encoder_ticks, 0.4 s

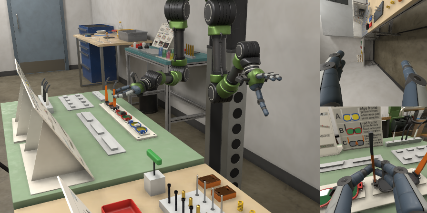R joints -39 -11 114 -13 -25 112, 542 20 969, 96 -12 -26, -12 -99 1, 0, tips 0 -8 144, 12 7 146, -12 7 146. L joints 80 0 140 0 -108 0, 163 690 1087, 17 94 -31, -5 -31 -95, 126, tips 0 75 145, 12 -74 147, -12 -74 147. Torso joints 619. Base. Camera 1010 1641 1429, -38 -88 -30, -91 40 -2
1600,1926,3345,1904,1759,3321,0,0,-8,144,12,7,146,-12,7,146,2961,2045,3644,2050,818,2047,126,0,75,145,12,-74,147,-12,-74,147,619,0,0,2048

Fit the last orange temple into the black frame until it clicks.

1608,1920,3335,1946,1776,3276,0,0,17,129,12,-16,133,-12,-16,132,2961,2045,3644,2050,818,2047,126,0,75,145,12,-74,147,-12,-74,147,619,0,0,2048
